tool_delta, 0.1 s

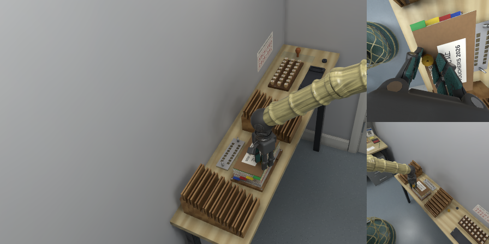R 122 1213 960, 0 100 0, -45 0 89, 34. Base. Camera 1317, -12 70 71, 99 17 0

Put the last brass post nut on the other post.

R500500488500500498500 B500500500
